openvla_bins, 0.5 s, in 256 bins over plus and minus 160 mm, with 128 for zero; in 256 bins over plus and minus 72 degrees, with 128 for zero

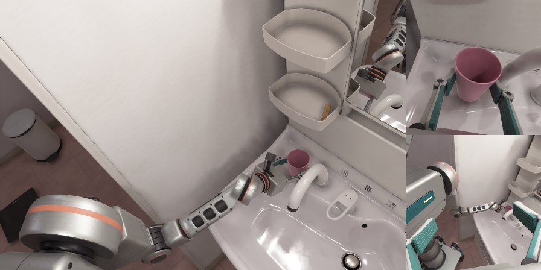R -27 359 354, -14 -46 88, 82 -56 -16, 144. L 328 108 1174, 77 -22 60, 60 58 -55, 66. Camera 1157, -22 -56 -79

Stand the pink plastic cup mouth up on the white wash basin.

128 128 128 128 128 128 255 132 132 134 128 128 129 109
